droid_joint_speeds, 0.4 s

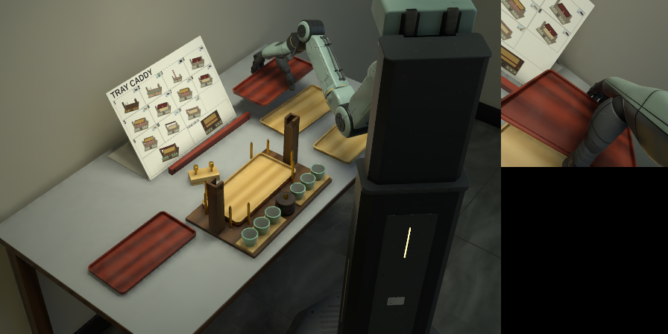R joints -18 24 93 18 -82 -27, 651 275 101, 3 2 -100, 67 74 4, 115, tips 20 -24 141, 27 135 144, 5 134 146, -16 135 141. Torso joints 645. Base. Camera -1461 467 1524, 76 -4 -65, -6 -100 0

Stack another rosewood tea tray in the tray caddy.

[-0.06, -0.44, 0.95, -0.02, -0.46, 0.19, 0.00, 0.000, 0.000, 0.000, 0.000, 0.000, 0.000, 0.000, 0.000, 0.000, 0.000, 0.000, 0.000, 0.000, 0.000, 0.000, 0.000]
